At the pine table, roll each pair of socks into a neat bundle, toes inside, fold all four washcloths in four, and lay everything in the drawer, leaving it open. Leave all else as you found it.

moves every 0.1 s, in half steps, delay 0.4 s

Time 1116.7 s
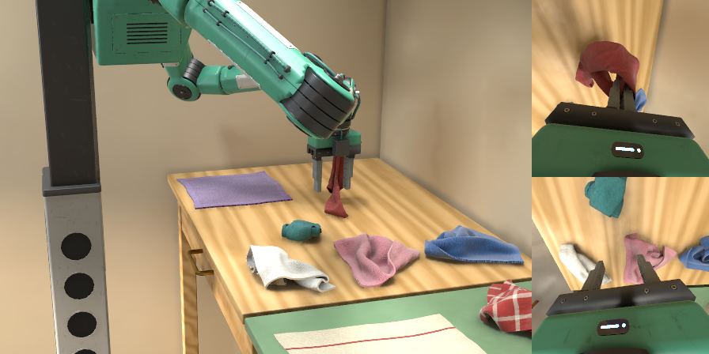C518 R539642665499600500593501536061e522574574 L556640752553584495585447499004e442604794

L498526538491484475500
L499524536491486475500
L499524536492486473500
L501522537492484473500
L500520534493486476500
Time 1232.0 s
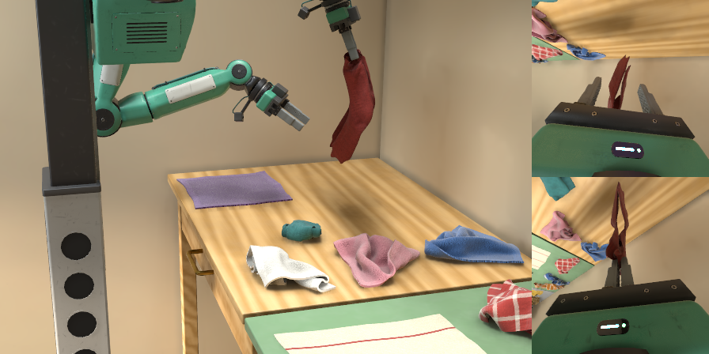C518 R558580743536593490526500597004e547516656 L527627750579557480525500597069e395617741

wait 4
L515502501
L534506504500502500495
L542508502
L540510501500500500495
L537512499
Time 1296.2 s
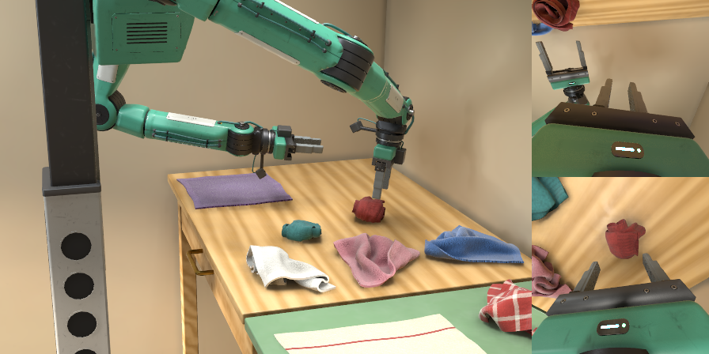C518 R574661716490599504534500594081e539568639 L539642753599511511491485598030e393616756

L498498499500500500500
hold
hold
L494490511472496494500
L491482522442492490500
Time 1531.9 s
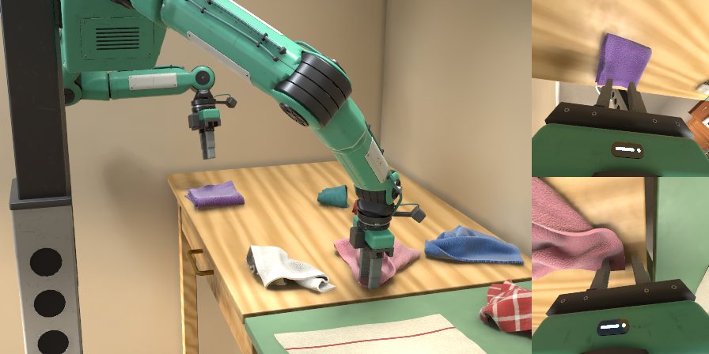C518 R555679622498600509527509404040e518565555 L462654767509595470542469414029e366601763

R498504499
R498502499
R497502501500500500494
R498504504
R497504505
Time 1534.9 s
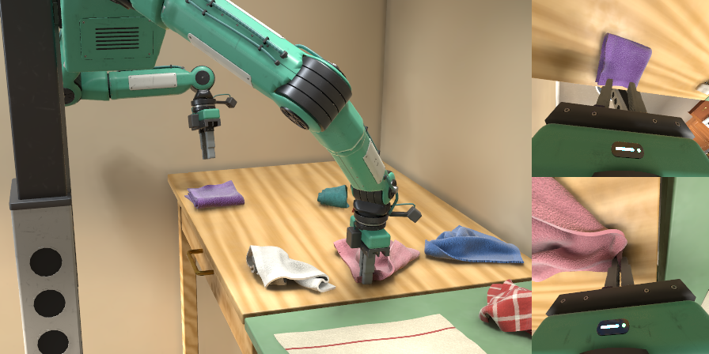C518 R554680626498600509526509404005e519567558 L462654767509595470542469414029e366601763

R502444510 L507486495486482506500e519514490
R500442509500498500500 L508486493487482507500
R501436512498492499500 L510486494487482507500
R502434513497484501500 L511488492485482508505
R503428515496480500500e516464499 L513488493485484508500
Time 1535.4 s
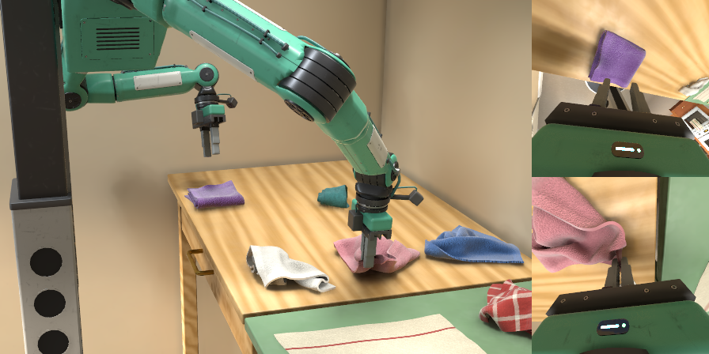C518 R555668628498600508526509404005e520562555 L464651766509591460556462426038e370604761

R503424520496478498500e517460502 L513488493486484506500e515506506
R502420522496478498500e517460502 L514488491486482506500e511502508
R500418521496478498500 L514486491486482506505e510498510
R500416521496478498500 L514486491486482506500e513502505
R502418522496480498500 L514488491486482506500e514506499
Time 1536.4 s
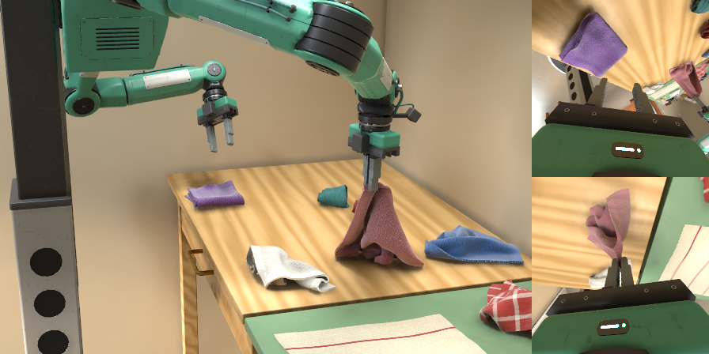C518 R556628638499600502557502418004e527542554 L472645762515579440580455461048e377607760

R487432520488474501500 L517490484484488514500e520494522
R486430522488472501500 L518490487484488514500e521500516
R483430523488472501500 L519488485483488511503e527508501
R483432520487474502500 L523488483483488511500
R478436520487474502500 L522488480484488514500
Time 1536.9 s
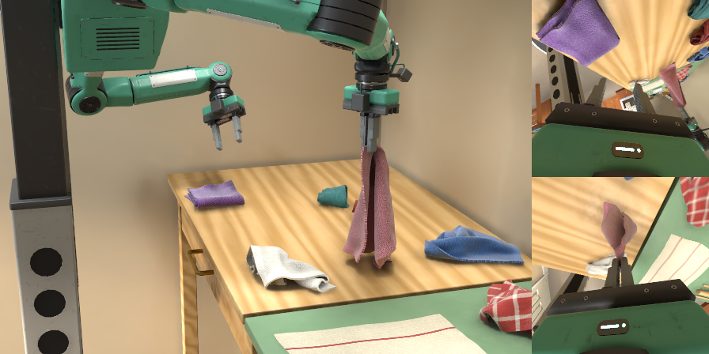C518 R554610644500600494574496433005e532533559 L478642758515571431589460478051e381606765

R477442522488472501500 L524488481484488514500e524504506
R477446522490472502500 L524490481482488513500e518496517
R476454524488474501500 L524490481482488513500e520500509
R475462525488474501500 L525490479484488512503
R474472527487474502500 L528488477484488512500
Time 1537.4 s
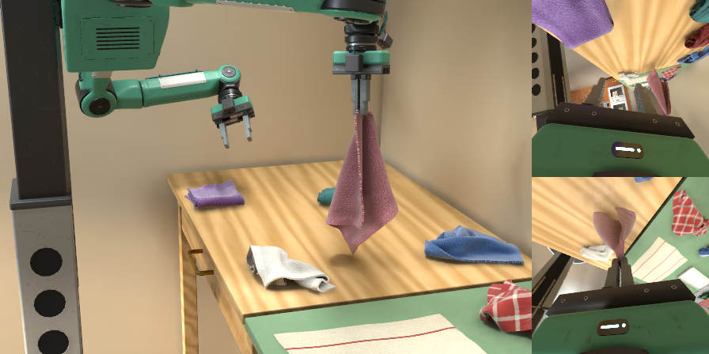C518 R549593650502599483589490455005e536524568 L484640754515561422595469495054e388608765

R475482525486474504500 L528488477482488513500
R473486526486474504500 L527490474482488513500
R469488529487476507500e510486553 L529490475484486514500
R468488531487476507500e508470561 L529490475484486512500
R465490531486476506500e506458569 L529490475484488512503
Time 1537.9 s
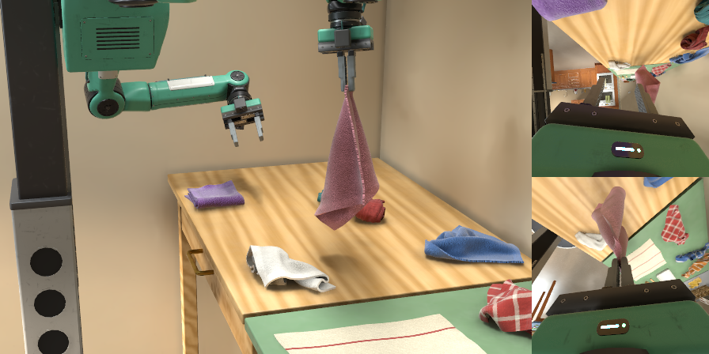C518 R543584657506596473597488479005e539519579 L492637749518549415598481510057e394610764

R464490533486476506500e504456570 L529490475482488513500
R462492534487478507500e500462572 L528490477484488512500
R462492534487478507500e497470569 L518494483490492506500
R459494535487476507500e494470576 L506496492496498503500
R456494536486476506500e489468580
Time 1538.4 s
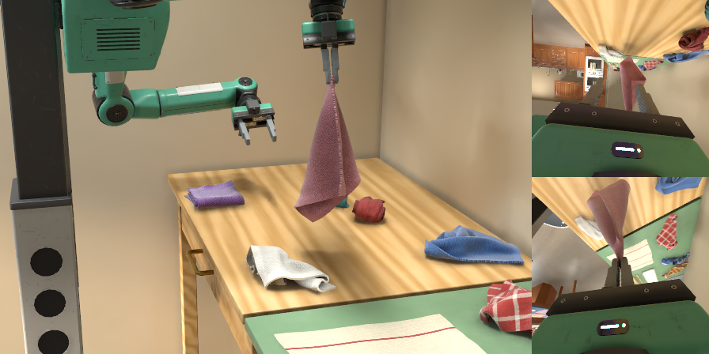C518 R534581665509592462600492503005e541510596 L500635742523537410597496523060e400613758

R459494535487478507500e485466580
R474498520493486505500e489476546
R491498504e496492516
Re500502500
hold
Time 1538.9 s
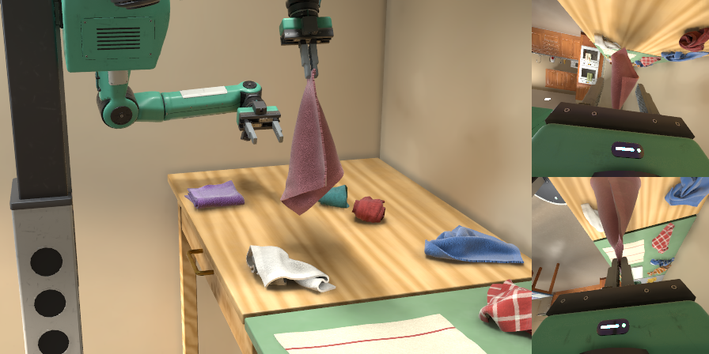C518 R525580674512587453597499523005e540503612 L503634740524534409597501526060e402614756

hold
hold
hold
hold
hold
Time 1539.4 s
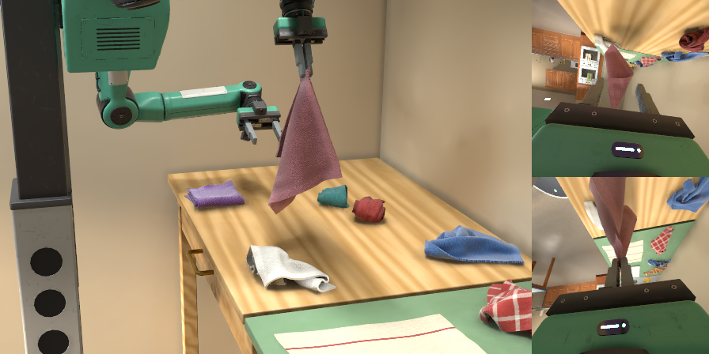C518 R523580676512587452596501526005e538500618 L503634740524534409597501526060e402614756

hold
hold
hold
hold
hold
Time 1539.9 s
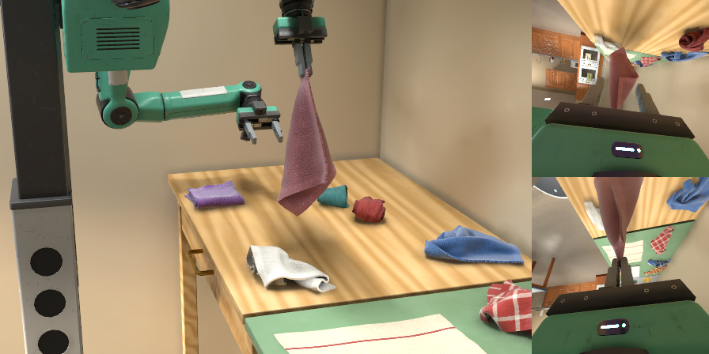C518 R523580676512587452596501526005e538500618 L503634740524534409597501526060e402614756

hold
hold
hold
hold
hold
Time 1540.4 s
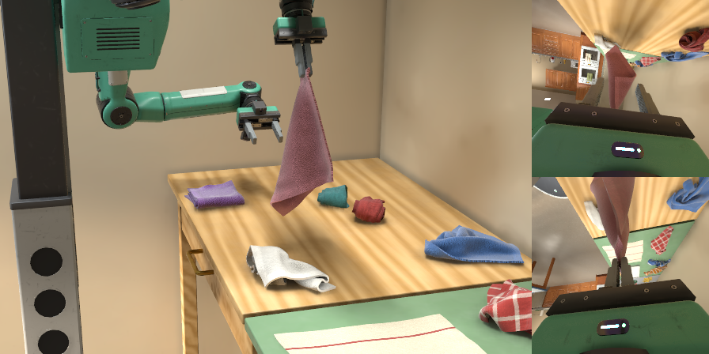C518 R523580676512587452596501526005e538500618 L503634740524534409597501526060e402614756

hold
hold
hold
hold
hold
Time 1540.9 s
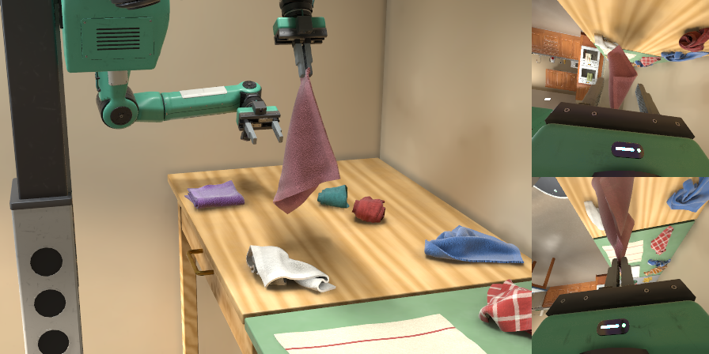C518 R523580676512587452596501526005e538500618 L503634740524534409597501526060e402614756

hold
hold
hold
hold
hold
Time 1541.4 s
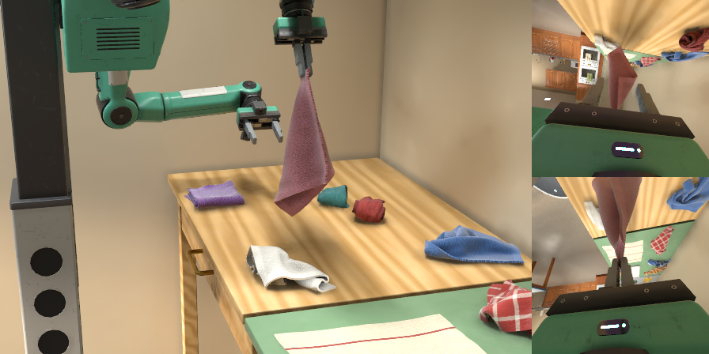C518 R523580676512587452596501526005e538500618 L503634740524534409597501526060e402614756

hold
hold
hold
hold
hold
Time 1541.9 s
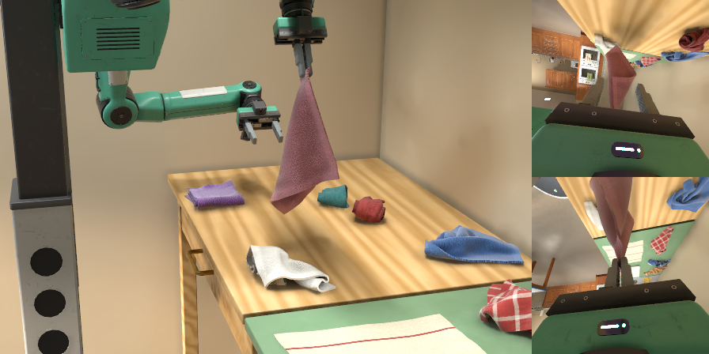C518 R523580676512587452596501526005e538500618 L503634740524534409597501526060e402614756

hold
hold
hold
hold
hold
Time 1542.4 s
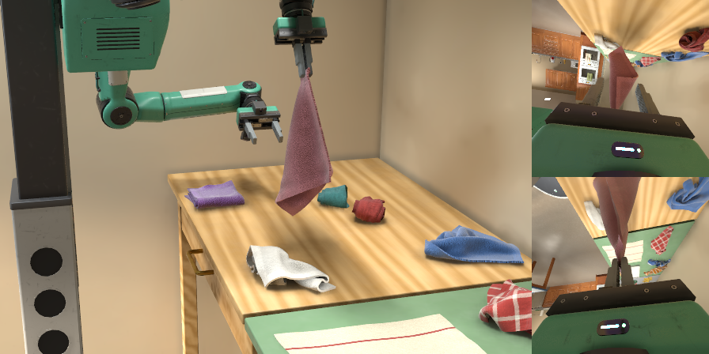C518 R523580676512587452596501526005e538500618 L503634740524534409597501526060e402614756

hold
hold
hold
hold
hold
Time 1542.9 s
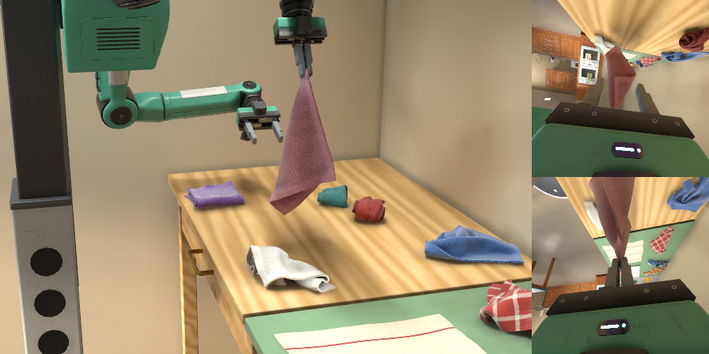C518 R523580676512587452596501526005e538500618 L503634740524534409597501526060e402614756

hold
hold
hold
hold
hold
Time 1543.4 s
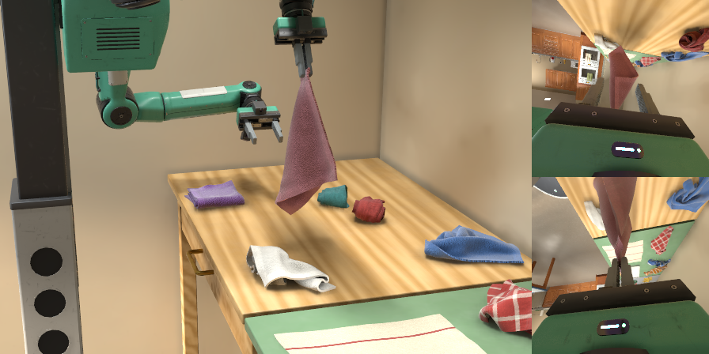C518 R523580676512587452596501526005e538500618 L503634740524534409597501526060e402614756

hold
hold
hold
hold
hold
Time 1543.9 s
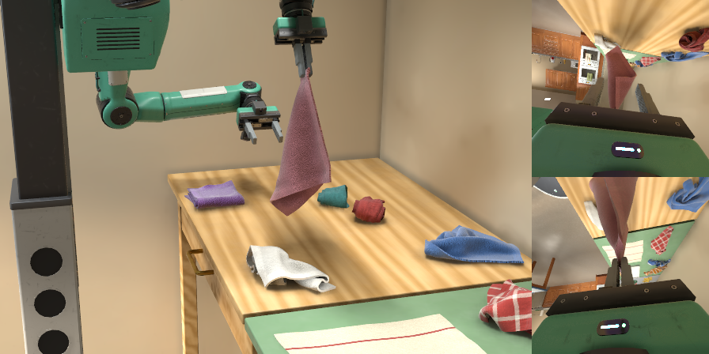C518 R523580676512587452596501526005e538500618 L503634740524534409597501526060e402614756

hold
hold
hold
hold
hold
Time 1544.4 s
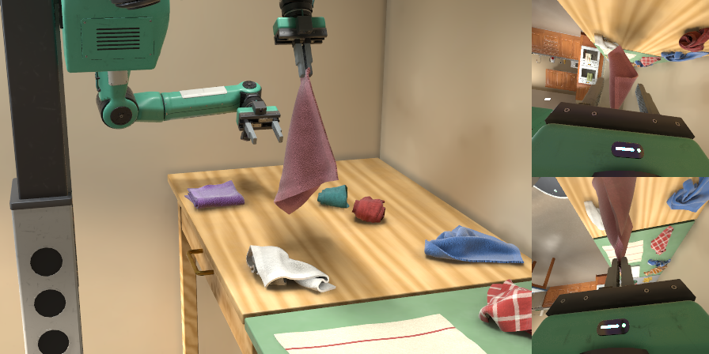C518 R523580676512587452596501526005e538500618 L503634740524534409597501526060e402614756

hold
hold
hold
hold
hold
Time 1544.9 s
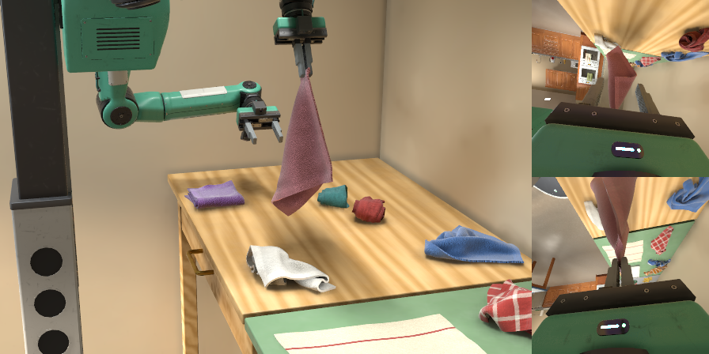C518 R523580676512587452596501526005e538500618 L503634740524534409597501526060e402614756

hold
hold
hold
hold
hold
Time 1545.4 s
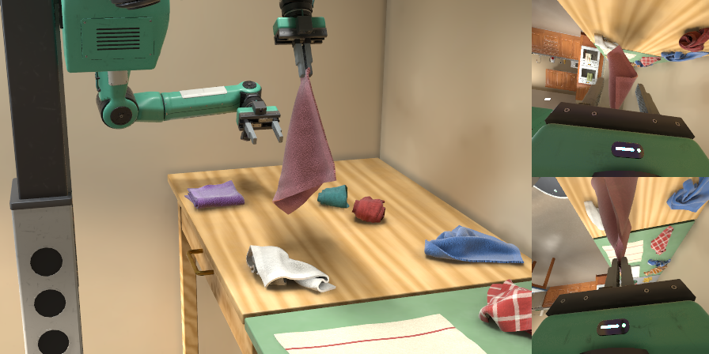C518 R523580676512587452596501526005e538500618 L503634740524534409597501526060e402614756

hold
hold
hold
hold
hold
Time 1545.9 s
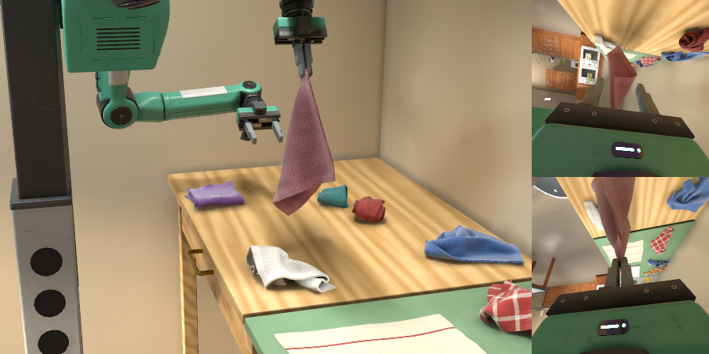C518 R523580676512587452596501526005e538500618 L503634740524534409597501526060e402614756

hold
hold
hold
hold
R496498498498510499500 L502492479500496500500
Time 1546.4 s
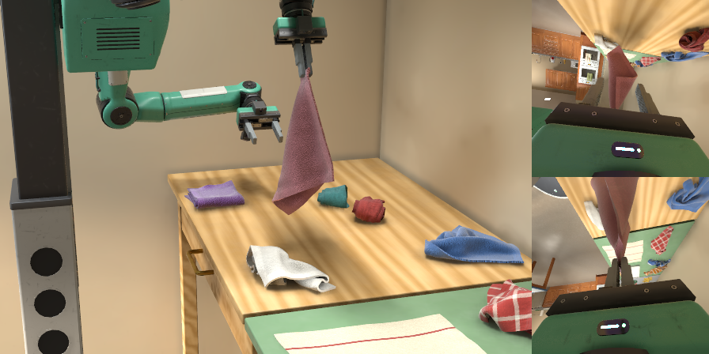C518 R523580676512587452596501526005e538500618 L503634740524534409597501526060e402614756

R492498498499520497500 L508484459498492499497
R490498497501524498500 L509482448496490498500
R493498496500526500500 L510484451497490496500
R493498496500526500500 L509486453499490497500
R493500496500526500500 L510486456498490499500
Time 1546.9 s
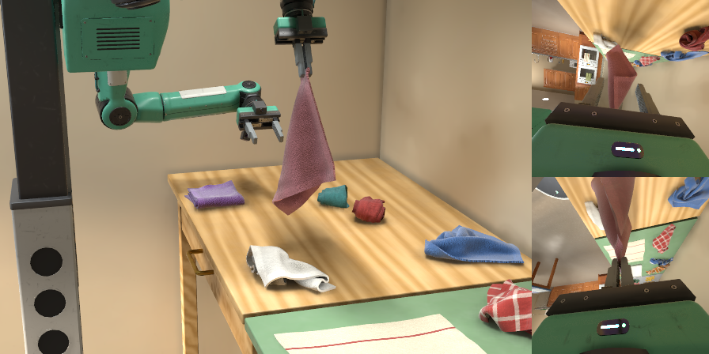C518 R522580676510586450598500519005e538500619 L504633737527534410596501529057e401615754

R492500498500526500500 L509486457496490498500
R492498498500526500500 L508486459496492498497
R492498498501526498500 L508486459496492498500
R493498496501524498500 L507490461498490499500
R492498498500524500500 L507490461498490499500
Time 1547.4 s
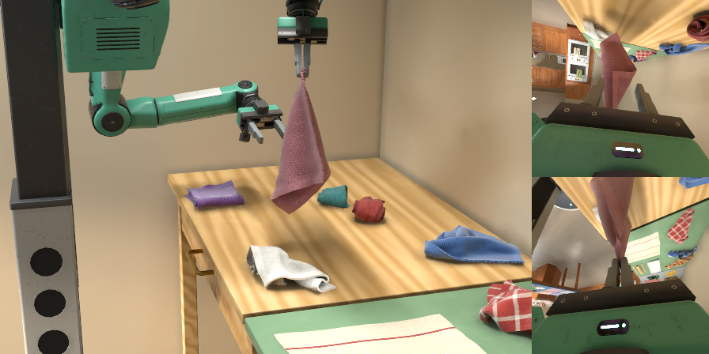C518 R521580676499586450600500498005e539502618 L507630726535532412593500537057e398617746

R492498498500526500500 L508492464498490499500e497504462
R492500498500526500500 L507492465496490498500e498504461
R492500498500526500500 L506494467496490498496e496504464
R492498498500526500500 L505494469496492498500e495502468
R492498498501526498500 L506496472499492497500
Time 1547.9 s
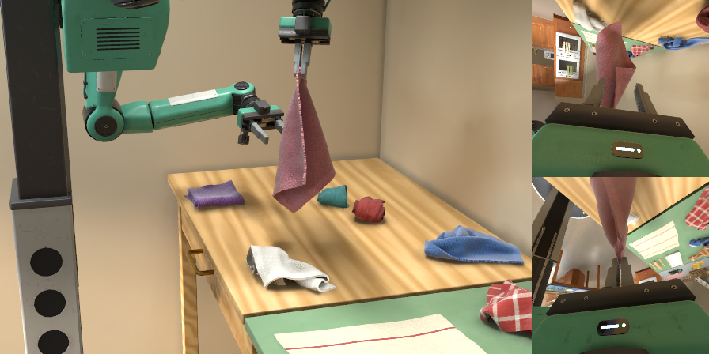C518 R519580676486587452596500472005e539503615 L510627714544529415589500545054e396619735

R492498498501524498500 L506498472
R492498498500524500500 L506498472500498500500
R492498498500526500500e500498487 L507498474
R492498498500526500500 L509498478
R492498498500526500500 L511498479
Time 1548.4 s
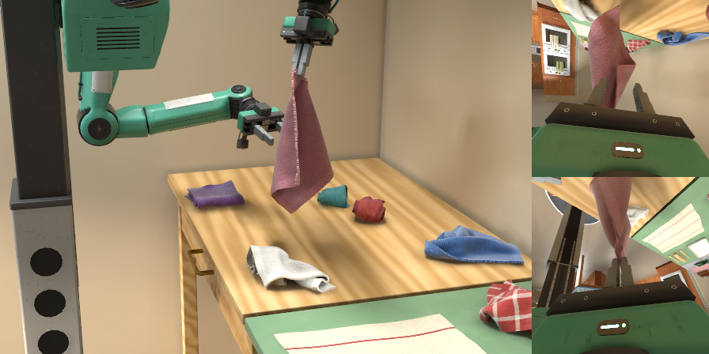C518 R517580676476587457587500450005e540504612 L512627706550527418586499552050e394619727

R491500500500526500500 L511498479
R492500498500524500500 L510498481
R492498498500522500500 L509498482
R494498499501516498500 L506498489
hold
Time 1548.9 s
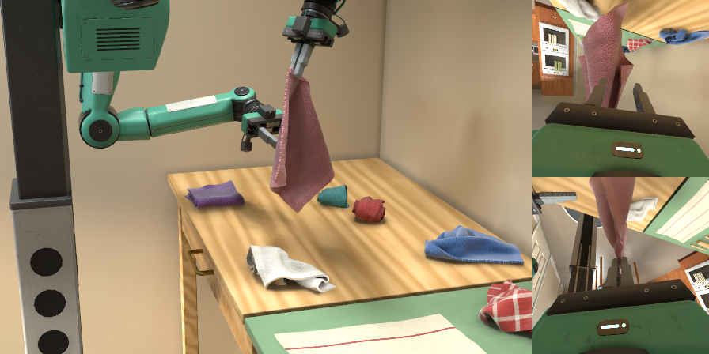C518 R516580676467587463574500433005e540504608 L515626701550526418585500552050e396620725

hold
hold
hold
L505504487500500500493
L511508474498500499486
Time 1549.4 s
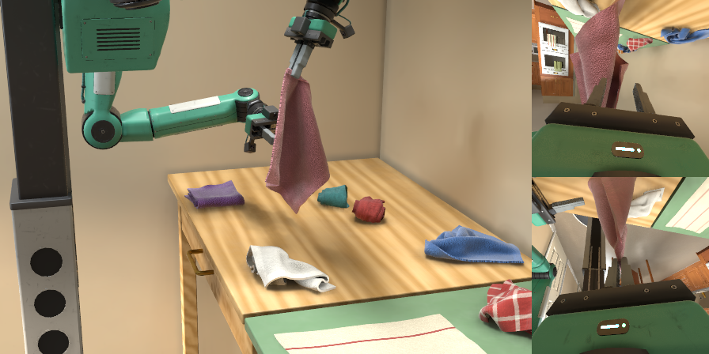C518 R515581676462587468564500423005e541505605 L517626698550526418585500552050e398620723

L516506470
L514506474500500500496
L513506475
L513506475
L512504477
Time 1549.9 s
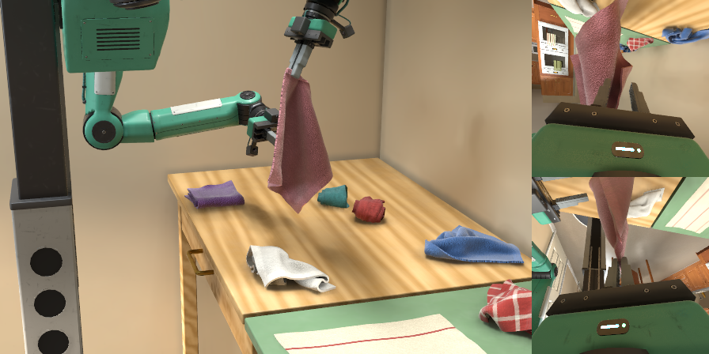C518 R515581676462587468564500423005e541505605 L518628695550526417586500552036e399620722

L512504477
L512504477
L511504479500500500497
L510504481
L508504484
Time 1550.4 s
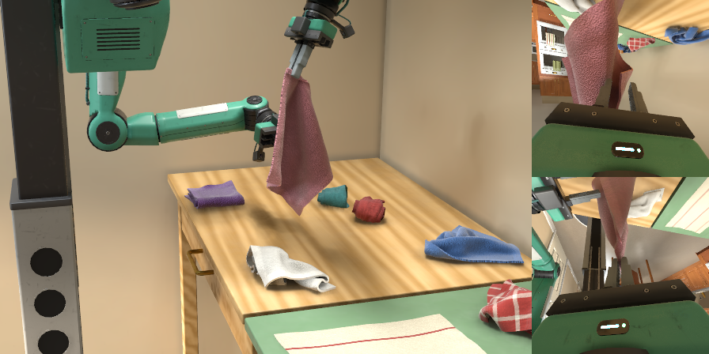C518 R515581676462587468564500423005e541505605 L523630688550526417586500552032e403621718

L504500488
hold
hold
hold
hold
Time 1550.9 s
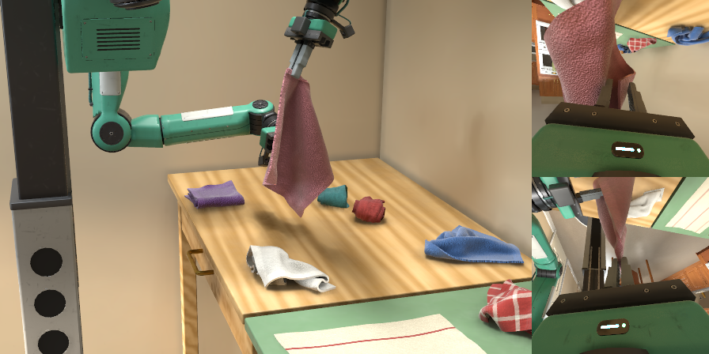C518 R515581676462587468564500423005e541505605 L526631683550526417586500552029e406621715

hold
L497500501500500500495
hold
L498498499
L498498499500500500495
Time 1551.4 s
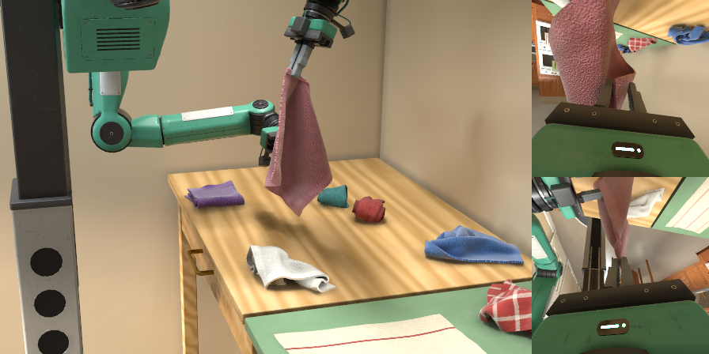C518 R515581676462587468564500423005e541505605 L526631683550526417586500552029e406621715

hold
L498498499500500500497
hold
hold
L497498501500500500495
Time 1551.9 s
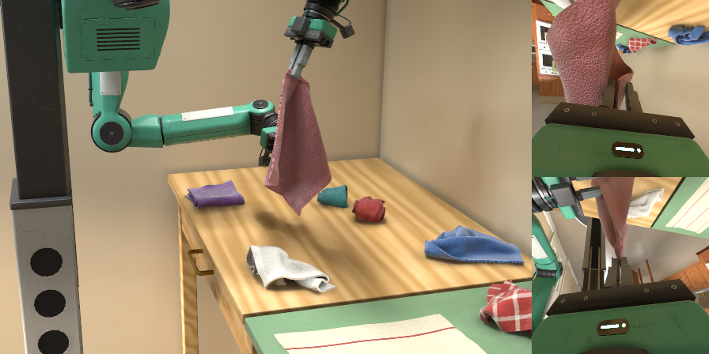C518 R515581676462587468564500423005e541505605 L526631683550526417586500552019e406621715

hold
L498498499500500500497
hold
L498498499500500500497
hold
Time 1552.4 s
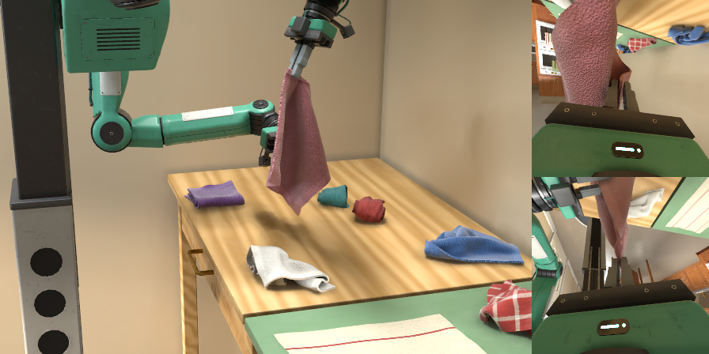C518 R515581676462587468564500423005e541505605 L526631683550526417586500552011e406621715

hold
hold
hold
L498498499501498498504
hold
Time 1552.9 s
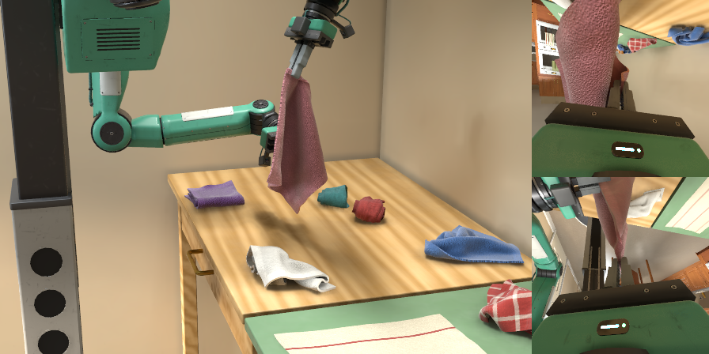C518 R515581676462587468564500423005e541505605 L526631683550526417586500552003e406621715

L498500499500500500500
hold
L497498501
hold
hold
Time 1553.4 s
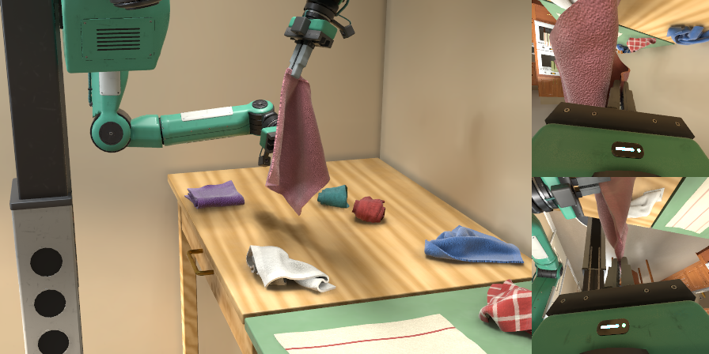C518 R515580676462587468564500423005e541505605 L526631683550526418585500552003e406621715

hold
hold
R498498499500498500500 L497498501
R497500496502492496500 L494500515509500500500
R497502496506484492500 L489500530517500502500
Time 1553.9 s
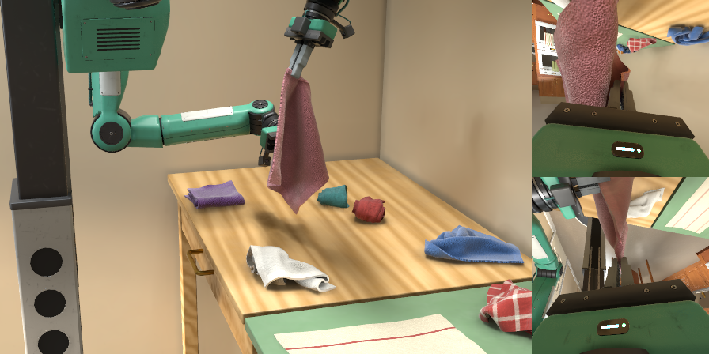C518 R515581676462587468564500423005e541505605 L526631683550526418585500552003e406621715

R497502496507480490500 L485498537521500502500e495498522
R498502495506480489500 L485498537521498502500e495498522
R499504493506480489500 L486498535523498503500e497500528
R499506493507480490500 L486496535523500503500
R500506496506480492500 L486494535521500502500
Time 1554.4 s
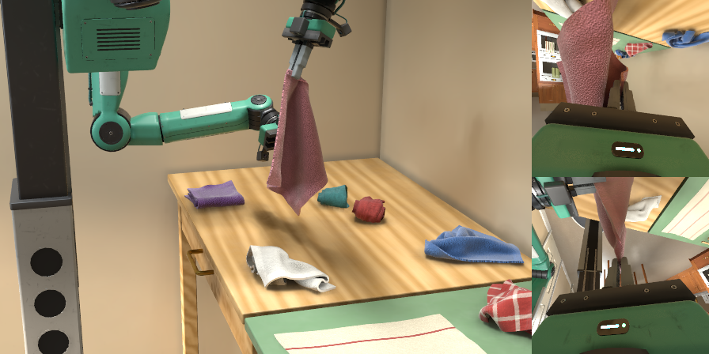C518 R515581675469590468572499430005e540504605 L524631688550535421585496552003e404621719

R502508496506480492500 L487494534521500502500
R500510496506480489500e498490504 L484494535521500502500
R500510496506480489500 L484492535521500502500
R500510496507480490500 L484492535523498503500
R500510496507480490500 L485490533524498501500
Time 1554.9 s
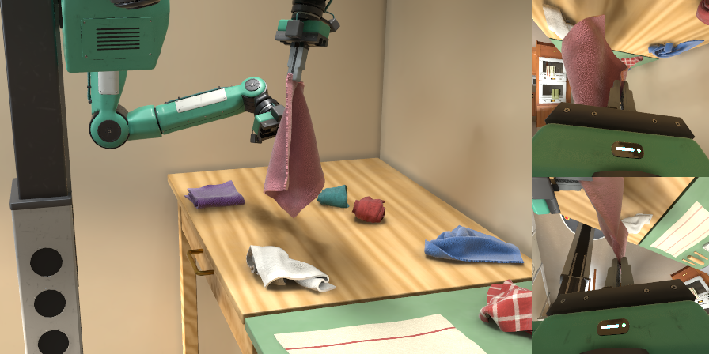C518 R516583674483593469583496445005e540502605 L521630698549552430585488551003e402620727

R502512496507480490500 L485488533521500502500
R501514498507480490500 L486488531521500502500
R501516498506478489500 L486488531521500502500
R501516498506480489500 L484488530521500502500
R500516500507480490500 L484486530523500503500
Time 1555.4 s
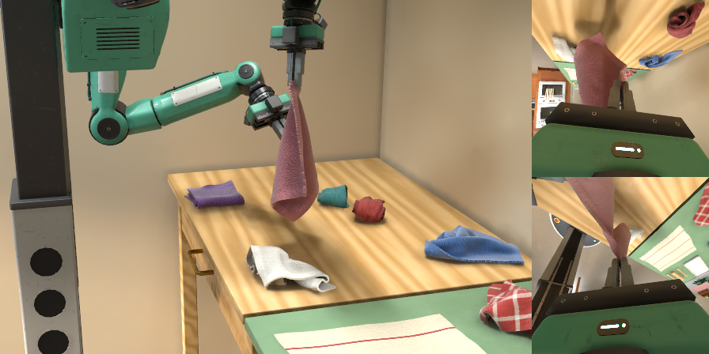C518 R516586673496596472591492459005e540501604 L517628707548565442585480549003e401620732

R500516500507480490500 L482484529523500503500
R502516501506480489500 L483484527521500502500
R502518501506480489500 L485484528521498502500
R501518503507480490500 L485484528521500502500
R501520503507480490500e500504504 L484484526523500503500
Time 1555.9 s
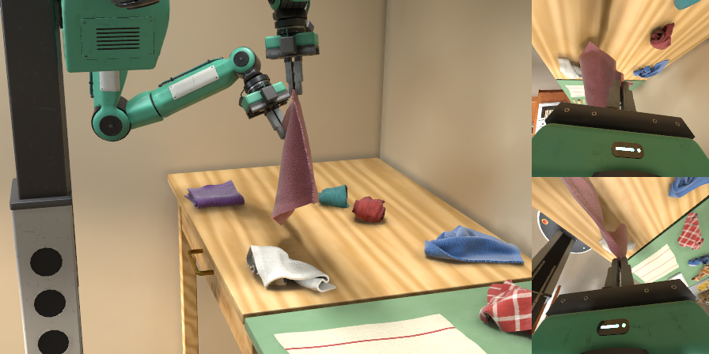C518 R517591673511597480596485478005e540501604 L513625716546578458586473543003e402618741

R501520503506480489500e500502509 L485482524523500503500
R502520505506480489500 L485480524521500502500
R501520507507478490500 L485480524521500502500
R501522507507478490500 L485480524523500503500
R501522507507480490500 L484480521523500503500
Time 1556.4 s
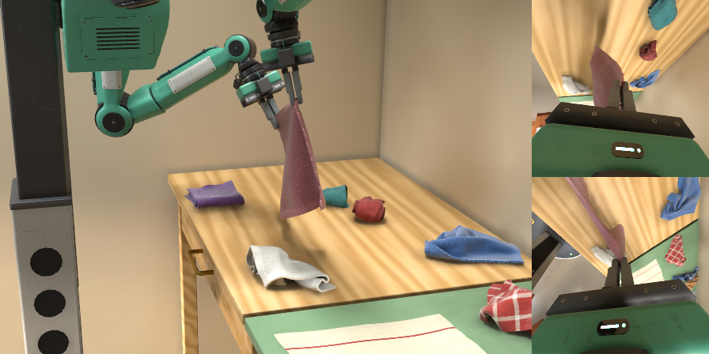C518 R518597675523597489597476495005e540502605 L509621724544586475587467538003e403617747

R499524506507480490500 L485480519521498502500
R500522509506480489500 L485478519521498502500
R499522511506480489500 L486478518521500502500
R500524513507480490500 L486478518523500503500
R499522511507482490500 L487480516521500502500
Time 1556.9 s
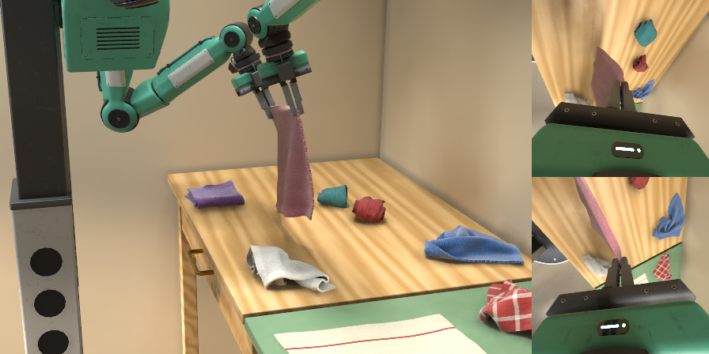C518 R518603677532595500594468511005e541506606 L506615730541591494587462531003e406615753

R500512504504488493500 L491488509513500500500
R498504499
hold
L498498499
hold
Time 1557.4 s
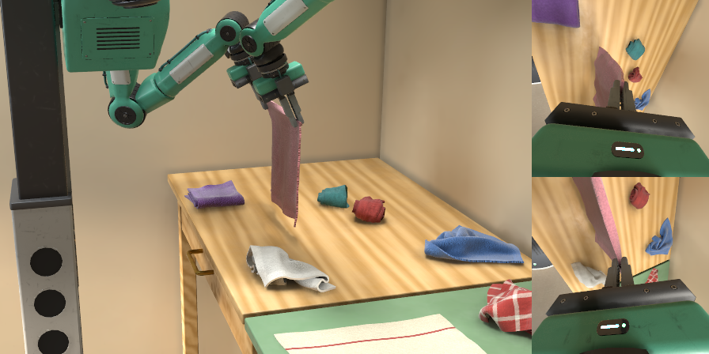C518 R519609680539592511588460524005e541510608 L503611735540591510588459525003e410614757

hold
B495500500
B484500500
R496496495 B470500500
B458500499
